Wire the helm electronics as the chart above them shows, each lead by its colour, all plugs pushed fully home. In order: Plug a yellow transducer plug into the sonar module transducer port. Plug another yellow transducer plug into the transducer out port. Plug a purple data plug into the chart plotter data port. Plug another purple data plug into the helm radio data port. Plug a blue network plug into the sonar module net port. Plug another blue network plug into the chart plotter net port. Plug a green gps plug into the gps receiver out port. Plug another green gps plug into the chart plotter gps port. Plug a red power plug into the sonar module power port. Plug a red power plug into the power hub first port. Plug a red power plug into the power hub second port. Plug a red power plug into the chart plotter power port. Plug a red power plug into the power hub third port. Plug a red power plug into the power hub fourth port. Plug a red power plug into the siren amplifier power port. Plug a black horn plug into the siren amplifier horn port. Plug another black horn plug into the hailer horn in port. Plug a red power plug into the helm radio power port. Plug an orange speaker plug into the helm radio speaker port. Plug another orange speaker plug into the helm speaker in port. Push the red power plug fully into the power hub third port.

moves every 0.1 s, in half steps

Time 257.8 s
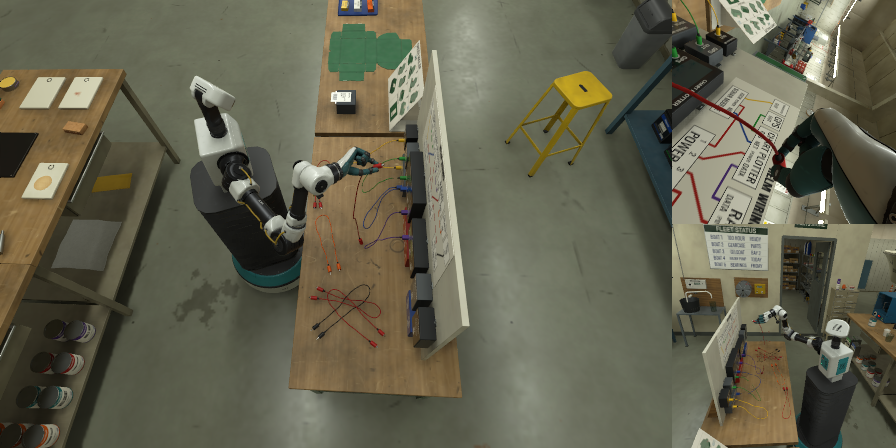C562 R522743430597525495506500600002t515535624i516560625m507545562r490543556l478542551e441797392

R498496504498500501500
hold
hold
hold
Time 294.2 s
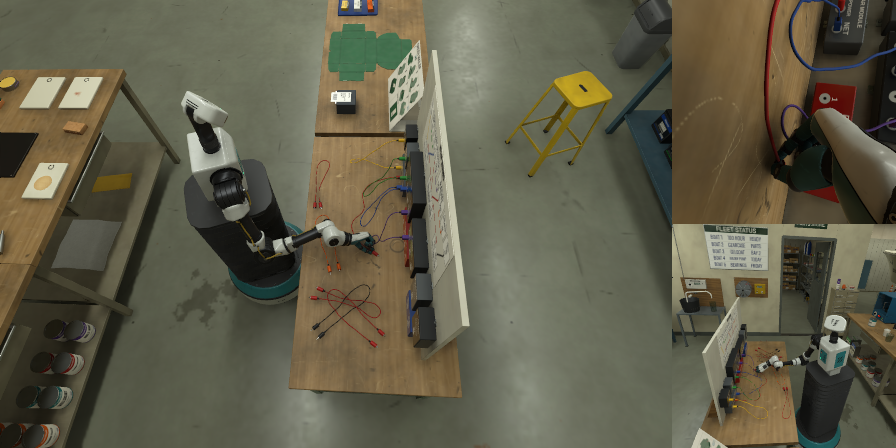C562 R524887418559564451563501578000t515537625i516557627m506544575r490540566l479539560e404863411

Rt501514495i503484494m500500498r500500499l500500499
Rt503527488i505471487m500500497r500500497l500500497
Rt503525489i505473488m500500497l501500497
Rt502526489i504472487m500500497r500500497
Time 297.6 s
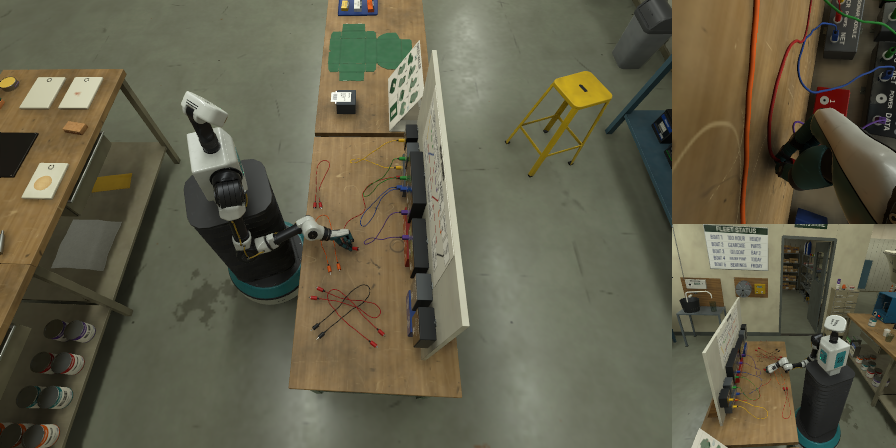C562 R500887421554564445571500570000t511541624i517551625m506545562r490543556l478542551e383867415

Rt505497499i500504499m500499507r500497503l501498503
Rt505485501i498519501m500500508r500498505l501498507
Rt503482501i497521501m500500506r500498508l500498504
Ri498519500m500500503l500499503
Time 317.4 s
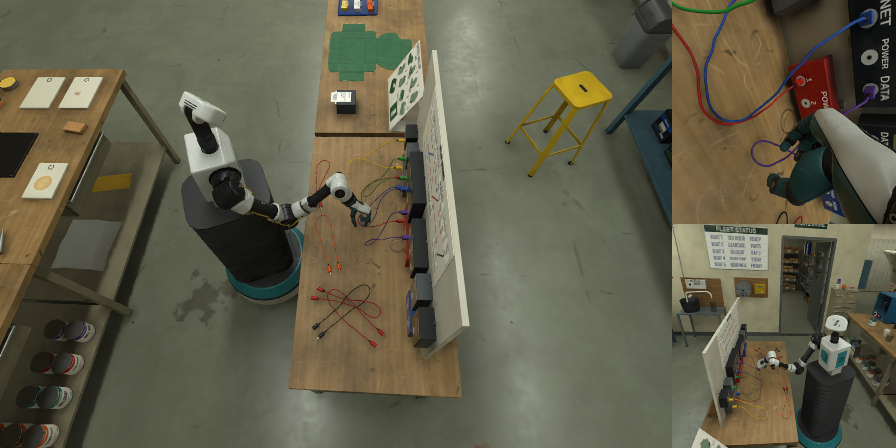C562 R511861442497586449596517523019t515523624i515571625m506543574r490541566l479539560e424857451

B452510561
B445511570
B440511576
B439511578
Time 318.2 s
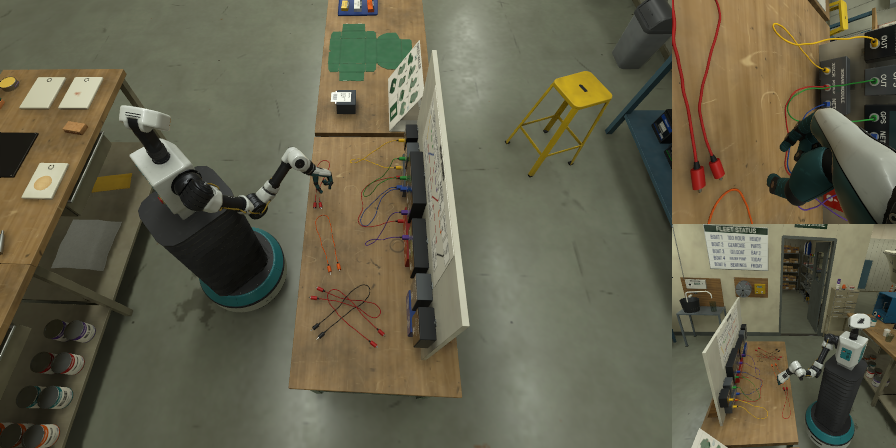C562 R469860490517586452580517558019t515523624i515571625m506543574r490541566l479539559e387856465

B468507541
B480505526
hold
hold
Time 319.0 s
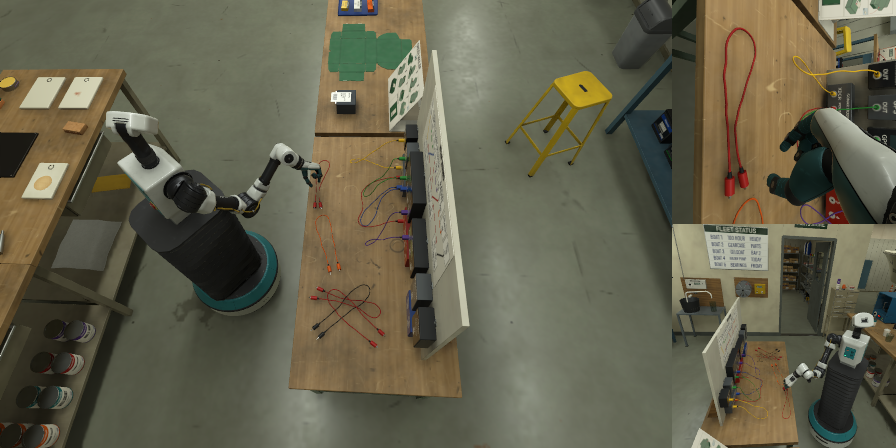C562 R459861498521586453575517564019t515523624i515571625m506543574r490541566l479539559e379856466

hold
hold
R500498500500502500500
R502502493502514496500
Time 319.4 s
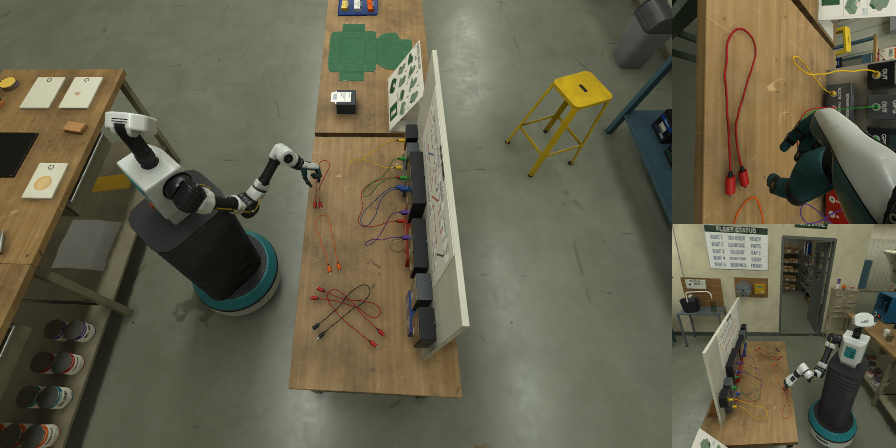C562 R459861498521586453575517564019t515523624i515571625m506543574r490541566l479539559e379856466

R507508484504530492500
R510514477506544488500
R514514473506550485500
R514516473505550483500
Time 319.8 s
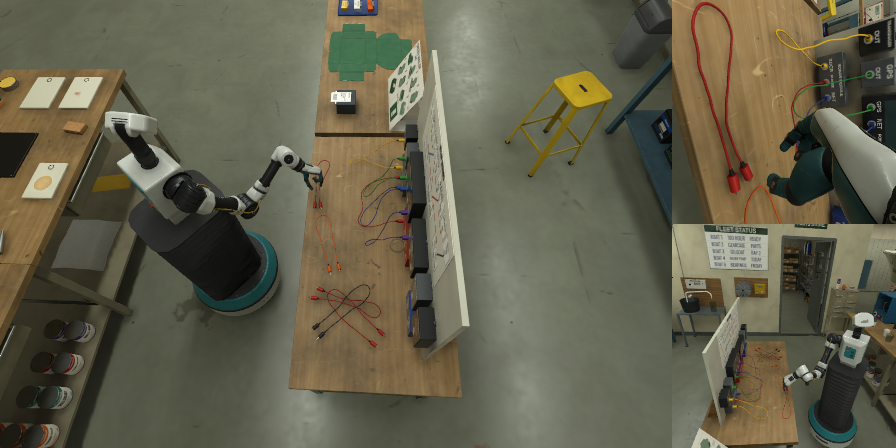C562 R461864494514586451590509543019t515523624i515571625m506543574r490541566l479539559e378857465

R513516474503546485500
R509512480503536488500
R506506488504526492500
R501500494
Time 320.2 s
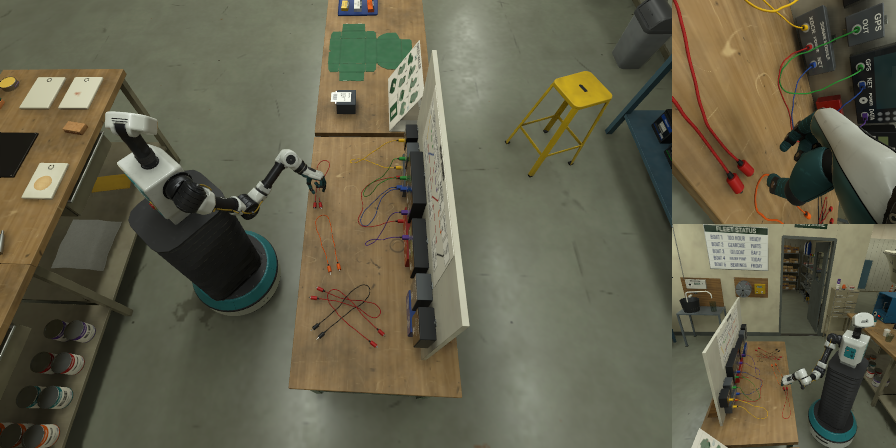C562 R463867489508587451598501518019t515523624i515571625m506543574r490541566l479539559e379857464

hold
R497496500499500498500
hold
hold
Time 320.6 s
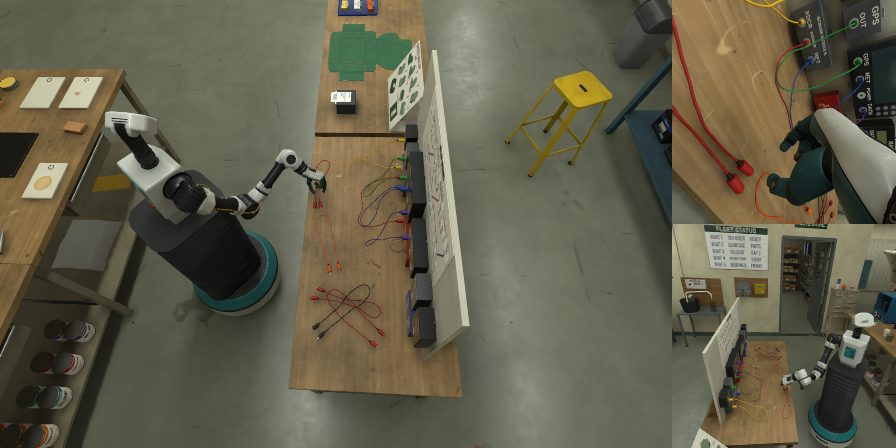C562 R463867489508587451599500516019t515523624i515571625m506543574r490541566l479539559e379857465

hold
R496518501483498498500t500504500i500496500
R496540501465498495500
R494556502454498493500i500496500
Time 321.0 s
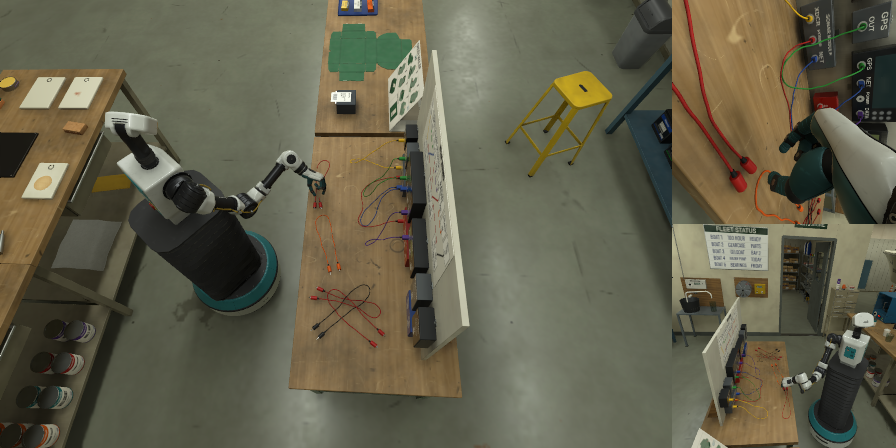C562 R463872489510578438599500517014t515526624i516568625m506543574r490541566l479539559e377857466

R497556503455496492500t500503500i500495500
R496550501469496494500t500503500
R497540500483498495500t500503500
R496532498t500503500i500496499
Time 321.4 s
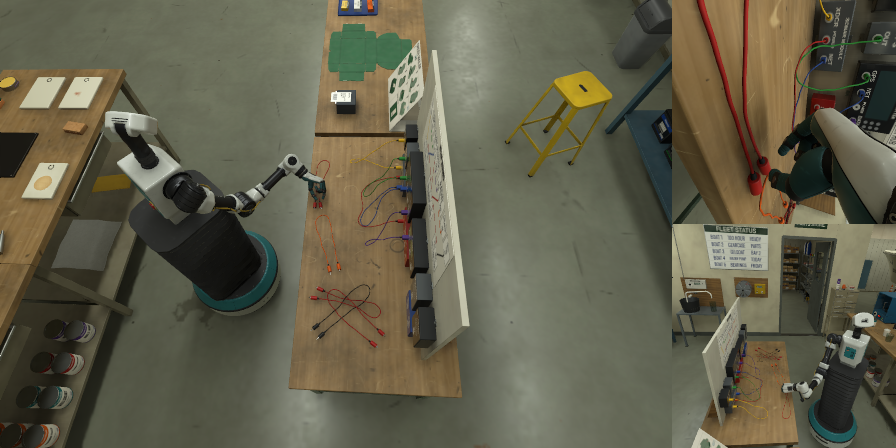C562 R463881489514564425598500518009t515529624i516564625m506543574r490541566l479539559e374857468

R497528500t501512497i502487496m500500498r500500498l500501498
R497522500500500500500t500503499i500496499m500501500r500499500l501500500
R497514500t500509497i501491497m500500498r500500498l501500498
R497506500t499494502i498508502m500500502r500500501l500500501
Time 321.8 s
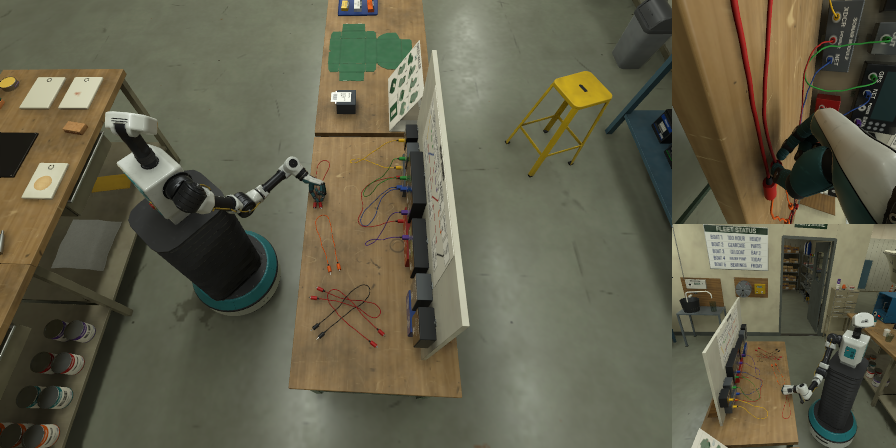C562 R463886489514564424598500518000t516536622i517556623m506544573r490540565l479539559e374858467

Rm500500501r500500501l500500501
hold
hold
R497498500
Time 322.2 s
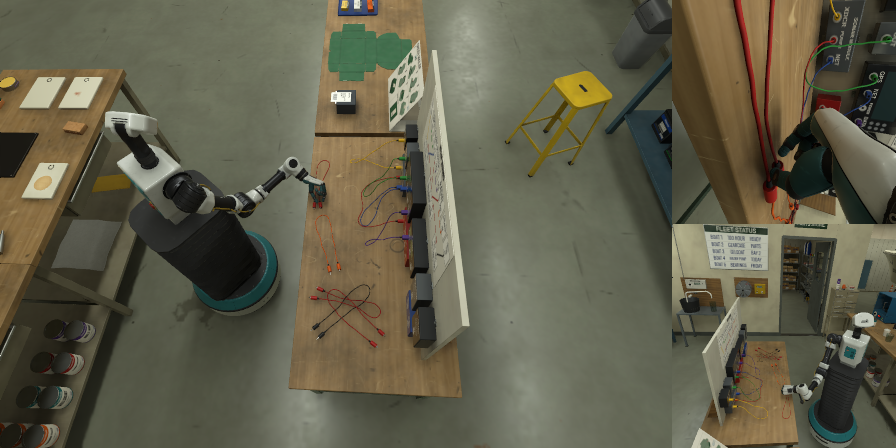C562 R463886489514564425598500518007t515530624i515562625m506544574r490540566l479539560e374858467

R497500500
hold
hold
hold
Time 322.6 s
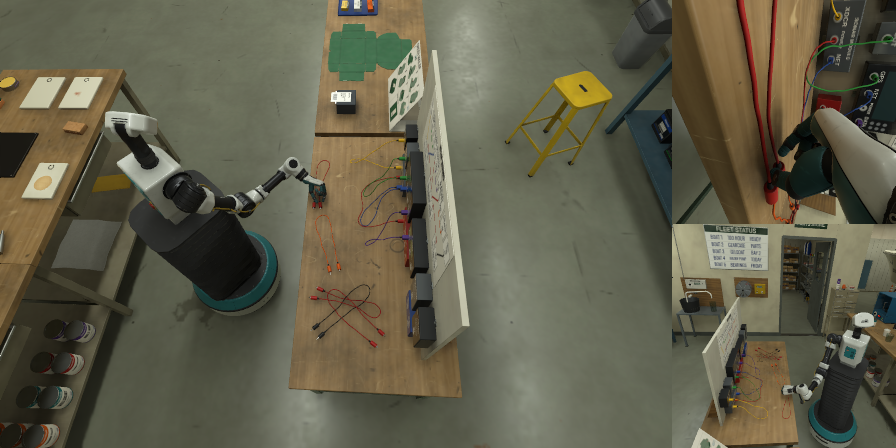C562 R463887488514564425598500518008t515530624i515562625m506544574r490540566l479539560e374858467

Rt500506500i500497501
hold
Rt500506500i501495500
Rt500505500i501493500
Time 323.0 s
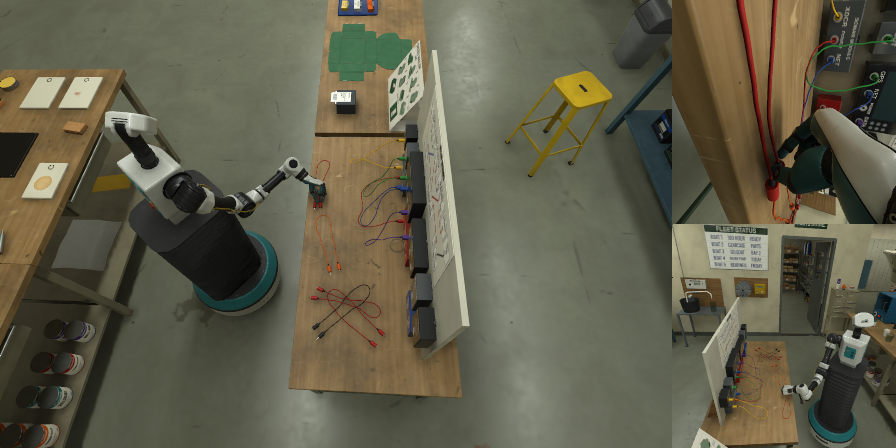C562 R463887488514564425598500518001t515536624i516560626m506544574r490540566l479539560e374858467

Rt500505500i501494500
Rt500505500i501494500
Rt501508497i502491496
Rt502523490i504475489m500500497r500500497l500500498
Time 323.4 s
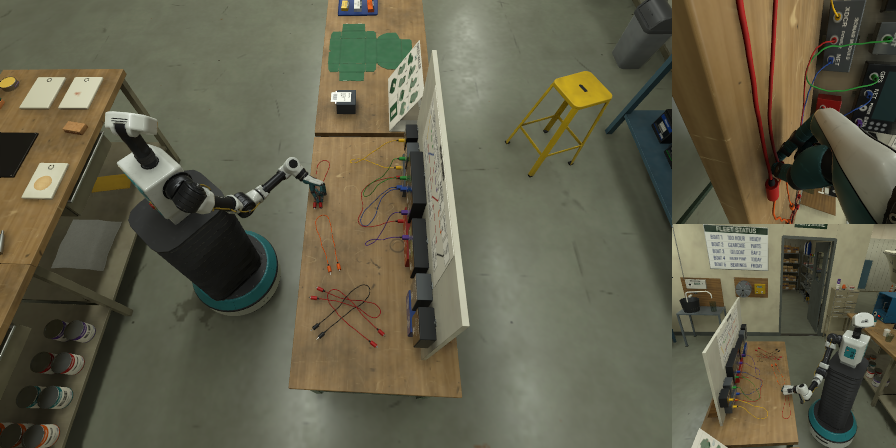C562 R463887488514564425598500518000t515538625i517555626m506544574r490540566l479539560e374858467

Rt504536482i507463480l501500497
Rt505538480i507462478m500500497r500500497
R497498500m500500497r500500497l501501497
Rm500500497r500500497
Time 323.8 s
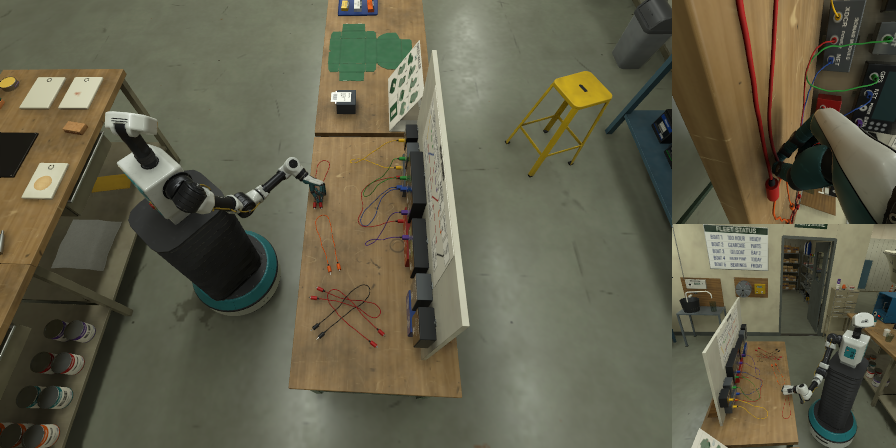C562 R463887489514564425598500518000t514539625i517553626m506544570r490540562l479540556e374858467

Rm500500497r500500497l500500498
Rm500500497r500500497l500500498
hold
Rm500500497r500501497l500501498
R499488498
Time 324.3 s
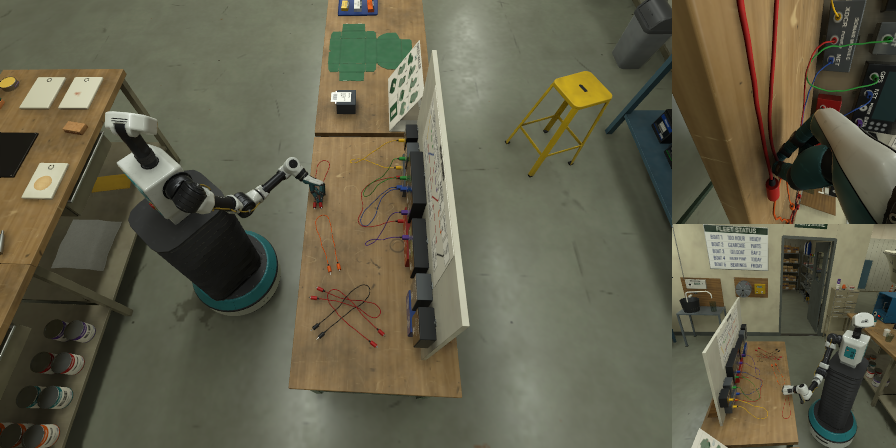C562 R463887489514564425598500518000t514539625i517553626m506544566r490540559l479540553e374858467

R499474498m501500497l500501498
R504460499500498500500
R510450500500494500500m500501498r499501499l500501499
R532452495500482500500
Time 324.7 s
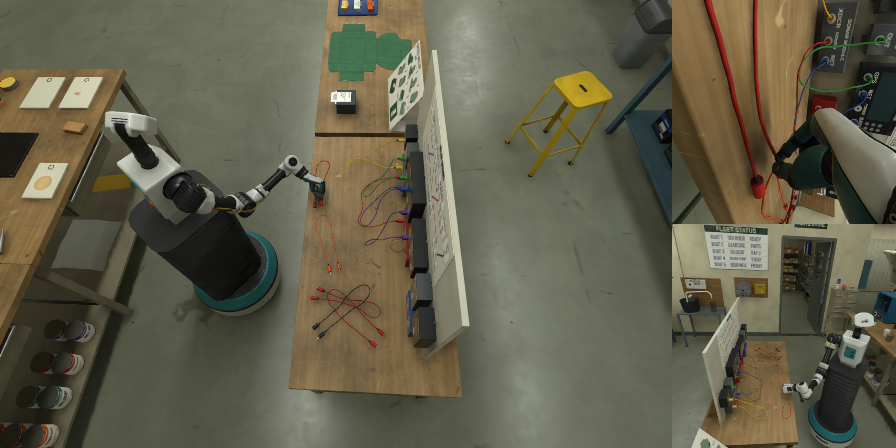C562 R464881488515564425598501520000t514539625i517553626m507544563r490541557l478541551e375857467

R560460488500468500500
R576476483499460498500r500502499
R574496484499460498500
R552514489502470499500
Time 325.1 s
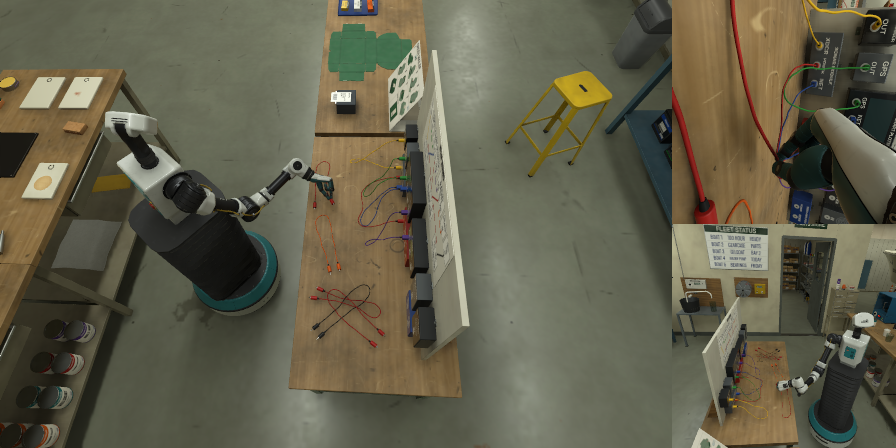C562 R478876486532564430591501542000t514539625i517553626m506545563r490543556l478542551e381858461

R526528494502484499500
R507534499
R500536500500498500500
R497528500
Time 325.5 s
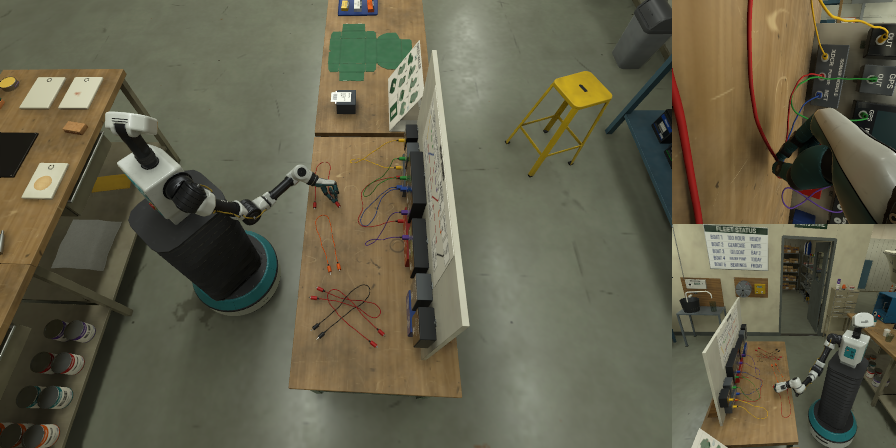C562 R482883486537564433587500549000t514539625i517553626m506545563r490543556l478542551e382858458

R497522500
R497510500
R497504500
hold
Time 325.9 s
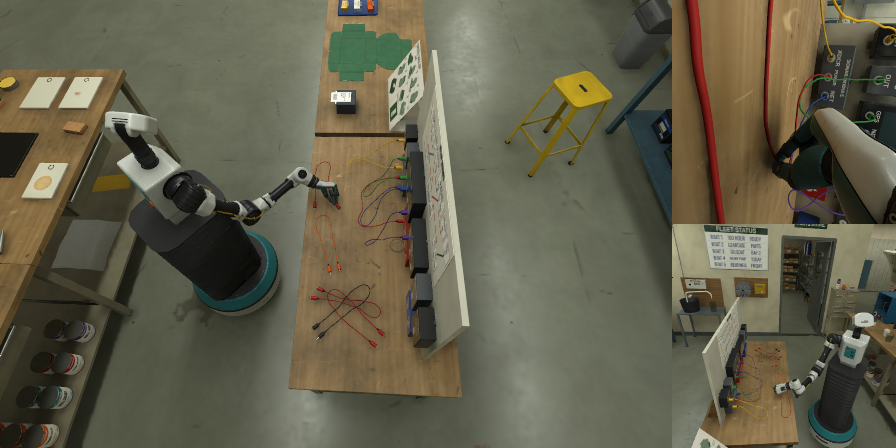C562 R482887485537564433587501549000t514539625i517553626m506545563r490543556l478542551e381859457

hold
hold
Rt504532484i506468483m500500501r500499501l500500501
Rt502512494i502488494m500498504r500499502l500500503
Rt501491499i499510499m500498507r500496506l501498506
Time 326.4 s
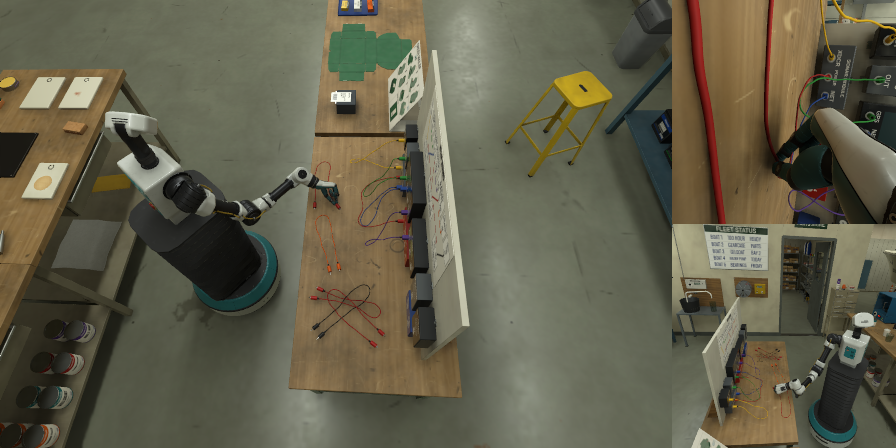C562 R482887485537564433587501549000t514539625i517554626m506544564r490542557l478542552e381859457

Rt501484500i499517499m500499507r500498506l501498507
Rt501483500i499519499m500500505
Rt500488500i499512500r500500502l500499503
Rt500497500i499503500m500500502r500500502
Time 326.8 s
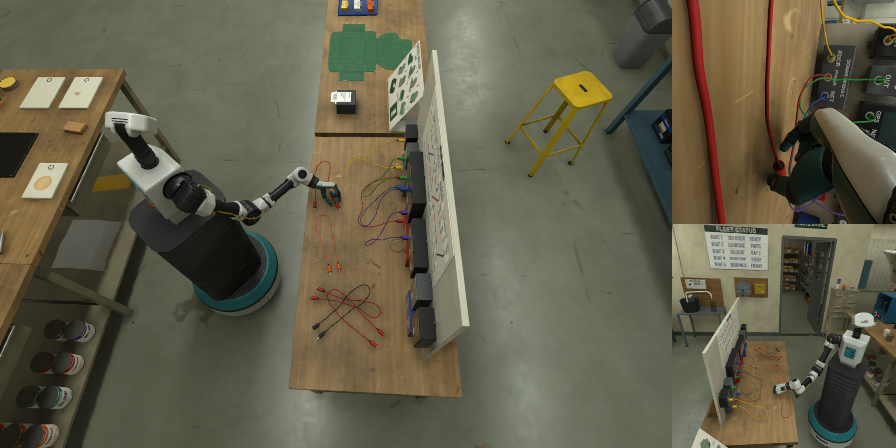C562 R482887485537564433587500549020t515523624i515572625m506543571r490540563l479539559e381859457

Rm500501503r500500502
Rm500500502r500500502
Rm500501502r500500502
Rm500500501
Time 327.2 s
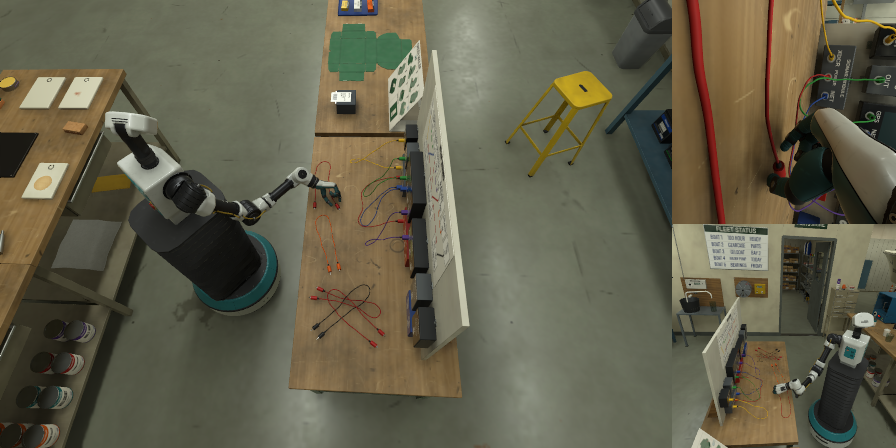C562 R482887485537564433587500549019t515523624i515571625m506543573r490540565l478539559e381859457

hold
hold
R497494500
hold
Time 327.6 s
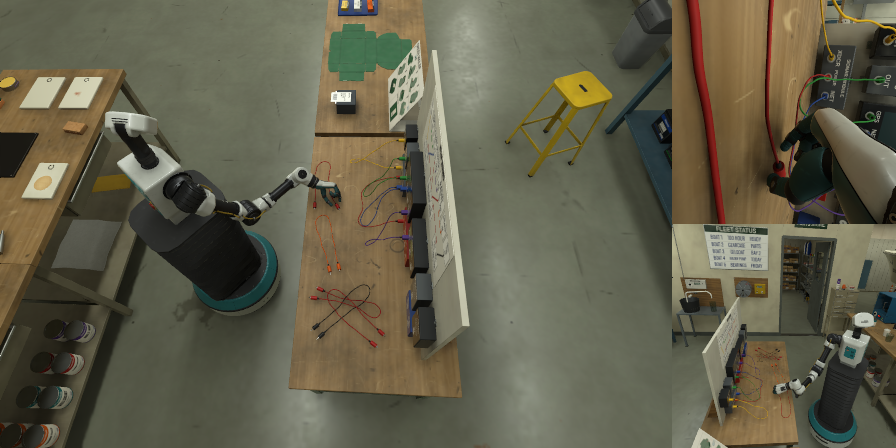C562 R482887485537564433587500549019t515523624i515571625m506543574r490540566l478539559e381859457

hold
hold
hold
R497486500
R497470500
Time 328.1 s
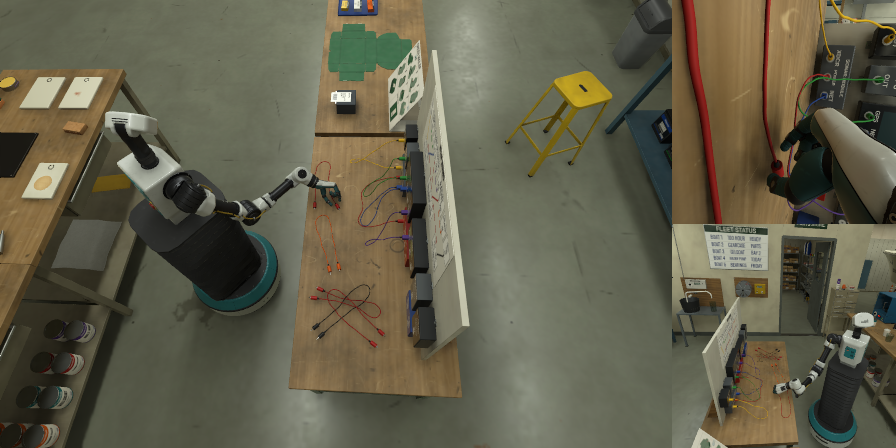C562 R482885485537564433587501549019t515523624i515571625m506543574r490540566l478539559e381859457

R498452501506502501500
R501440502512506503500
R503432500524514511500
R506426498537522517500
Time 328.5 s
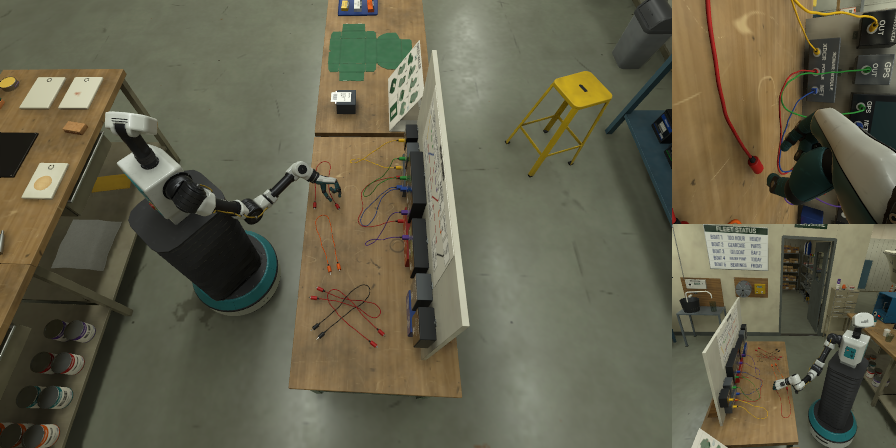C562 R483874486530573439590499543019t515523624i515571625m506543574r490540566l478539559e384857458

R506434498539522517500
R504450499532518515500
R500470500520510509500
hold
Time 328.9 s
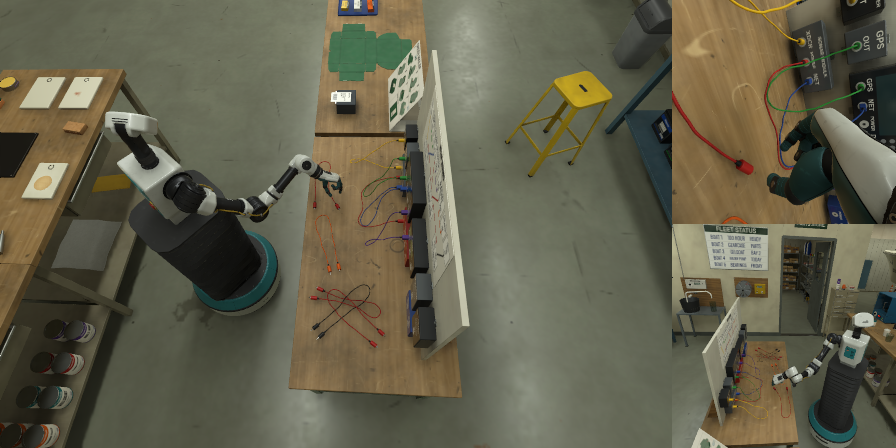C562 R483867486517586453594500534019t515523624i515571625m506543574r490540566l478539559e392852458

R496494501503502500500
hold
R497496500500500500500
hold
R499500498496498498500
